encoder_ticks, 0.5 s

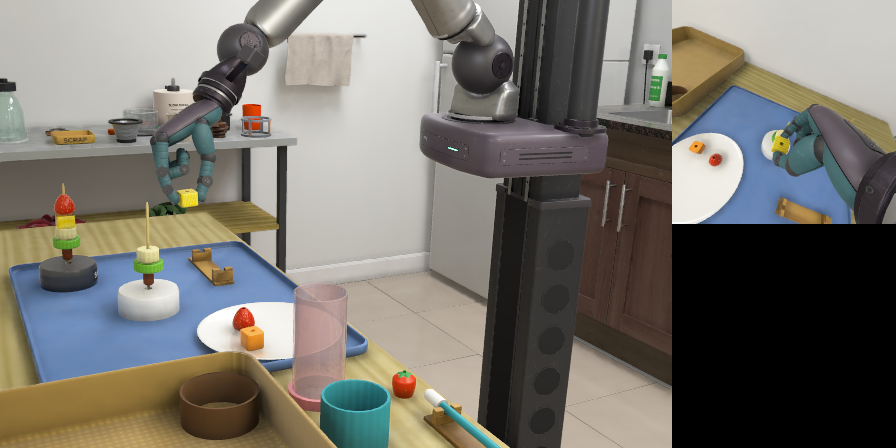R joints -12 45 9 84 19 12 -2, 659 259 168, -5 34 -94, 99 13 -1, 9, tips 15 30 124, 15 66 125, 7 44 67, -10 41 60, -21 40 55. Torso joints 755. Camera 818 1317 420, -33 -91 -27, -94 33 3
1910,2563,2147,3000,2265,2186,2029,9,15,30,124,15,66,125,7,44,67,-10,41,60,-21,40,55,755

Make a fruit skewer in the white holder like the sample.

1951,2564,2161,2947,2257,2243,2006,0,15,35,123,15,60,124,7,44,67,-10,41,60,-21,40,55,755
